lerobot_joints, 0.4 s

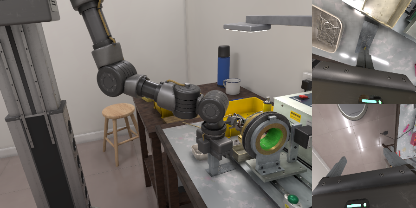R joints 131 -18 -117 76 -58 47 -172, 485 98 553, 0 0 -100, 0 100 0, 110. L joints 7 7 50 74 2 -84 -131, 327 566 14, 0 0 -100, 98 20 0, 0. Torso joints 930. Camera 870 300 478, -91 18 -37, 23 97 -9
{"right_j1.pos": 130.9, "right_j2.pos": -17.5, "right_j3.pos": -117.4, "right_j4.pos": 76.4, "right_j5.pos": -58.2, "right_j6.pos": 46.9, "right_j7.pos": -172.3, "right_grip.pos": 100, "left_j1.pos": 6.6, "left_j2.pos": 7.2, "left_j3.pos": 49.6, "left_j4.pos": 74.0, "left_j5.pos": 2.3, "left_j6.pos": -83.6, "left_j7.pos": -130.9, "left_grip.pos": 0, "t1.pos": 930.1}

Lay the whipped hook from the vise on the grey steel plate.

{"right_j1.pos": 130.9, "right_j2.pos": -17.5, "right_j3.pos": -117.4, "right_j4.pos": 76.4, "right_j5.pos": -58.2, "right_j6.pos": 46.9, "right_j7.pos": -172.3, "right_grip.pos": 100, "left_j1.pos": 6.6, "left_j2.pos": 7.3, "left_j3.pos": 49.7, "left_j4.pos": 73.9, "left_j5.pos": 2.0, "left_j6.pos": -83.5, "left_j7.pos": -131.2, "left_grip.pos": 15, "t1.pos": 930.1}
